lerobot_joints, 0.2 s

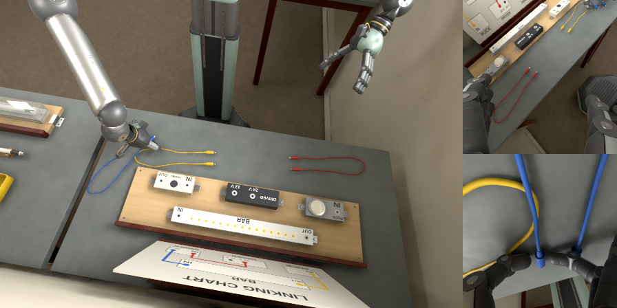R joints 83 14 -127 65 -59 33 -99, 497 -133 863, -39 13 -91, -45 -89 7, 21, tips 0 -20 128, 23 101 130, 0 18 130, -23 98 133. L joints 51 138 -83 130 -16 31 137, 299 482 1147, 56 -39 -73, -74 -64 -23, 126, tips 0 76 145, 23 -74 147, 0 -74 147, -23 -74 147. Torso joints 863. Base. Camera 937 195 1722, -46 -2 -89, -16 99 6
{"right_j1.pos": 83.2, "right_j2.pos": 14.3, "right_j3.pos": -127.3, "right_j4.pos": 64.5, "right_j5.pos": -59.2, "right_j6.pos": 32.7, "right_j7.pos": -99.3, "right_grip.pos": 16, "right_thumb_x.pos": 0.0, "right_thumb_y.pos": -20.1, "right_thumb_z.pos": 127.9, "right_index_x.pos": 23.0, "right_index_y.pos": 101.3, "right_index_z.pos": 130.3, "right_middle_x.pos": 0.0, "right_middle_y.pos": 18.4, "right_middle_z.pos": 130.0, "right_ring_x.pos": -23.0, "right_ring_y.pos": 97.7, "right_ring_z.pos": 133.4, "left_j1.pos": 50.5, "left_j2.pos": 137.8, "left_j3.pos": -83.4, "left_j4.pos": 130.3, "left_j5.pos": -16.4, "left_j6.pos": 31.1, "left_j7.pos": 136.6, "left_grip.pos": 100, "left_thumb_x.pos": 0.0, "left_thumb_y.pos": 75.7, "left_thumb_z.pos": 144.9, "left_index_x.pos": 23.0, "left_index_y.pos": -74.1, "left_index_z.pos": 146.5, "left_middle_x.pos": 0.0, "left_middle_y.pos": -74.1, "left_middle_z.pos": 146.5, "left_ring_x.pos": -23.0, "left_ring_y.pos": -74.1, "left_ring_z.pos": 146.5, "t1.pos": 862.7, "forward.pos": 0.0, "left.pos": 0.0, "turn_left.pos": 0.0}

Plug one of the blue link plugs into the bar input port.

{"right_j1.pos": 82.9, "right_j2.pos": 14.6, "right_j3.pos": -127.3, "right_j4.pos": 64.5, "right_j5.pos": -58.8, "right_j6.pos": 32.6, "right_j7.pos": -99.5, "right_grip.pos": 12, "right_thumb_x.pos": 0.0, "right_thumb_y.pos": -16.1, "right_thumb_z.pos": 128.9, "right_index_x.pos": 23.0, "right_index_y.pos": 103.3, "right_index_z.pos": 128.3, "right_middle_x.pos": 0.0, "right_middle_y.pos": 14.4, "right_middle_z.pos": 131.0, "right_ring_x.pos": -23.0, "right_ring_y.pos": 102.3, "right_ring_z.pos": 129.0, "left_j1.pos": 50.5, "left_j2.pos": 137.8, "left_j3.pos": -83.3, "left_j4.pos": 130.3, "left_j5.pos": -16.5, "left_j6.pos": 31.1, "left_j7.pos": 136.7, "left_grip.pos": 100, "left_thumb_x.pos": 0.0, "left_thumb_y.pos": 75.8, "left_thumb_z.pos": 144.9, "left_index_x.pos": 23.0, "left_index_y.pos": -74.1, "left_index_z.pos": 146.5, "left_middle_x.pos": 0.0, "left_middle_y.pos": -74.1, "left_middle_z.pos": 146.5, "left_ring_x.pos": -23.0, "left_ring_y.pos": -74.1, "left_ring_z.pos": 146.5, "t1.pos": 862.6, "forward.pos": 0.0, "left.pos": -0.2, "turn_left.pos": 0.0}
